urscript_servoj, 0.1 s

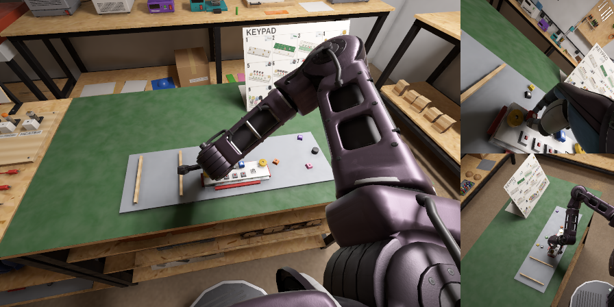R joints 99 34 -131 125 38 -79 130, 457 -133 55, 4 -2 -100, 92 -38 5, 4, tips 13 28 104, 13 51 105, 6 38 53, -9 36 47, -18 35 43. Torso joints 723. Base. Head -24 52. Camera 121 -33 557, 57 -25 -78, -40 -92 0
servoj([1.7357, 0.5938, -2.2882, 2.1852, 0.6716, -1.3790, 2.2649])
rq_move(243)
set_thumb([0.013, 0.028, 0.104])
set_index([0.013, 0.051, 0.105])
set_middle([0.006, 0.038, 0.053])
set_ring([-0.009, 0.036, 0.047])
set_little([-0.018, 0.035, 0.043])
set_torso([0.723])
set_base([0.000, 0.000, 0.0000])
set_head([-0.4124, 0.9004])

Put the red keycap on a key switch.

servoj([1.7344, 0.5910, -2.2863, 2.1868, 0.6719, -1.3843, 2.2692])
rq_move(255)
set_thumb([0.015, 0.038, 0.101])
set_index([0.014, 0.042, 0.102])
set_ring([-0.009, 0.035, 0.048])
set_base([0.000, 0.000, 0.0004])
set_head([-0.4099, 0.9005])
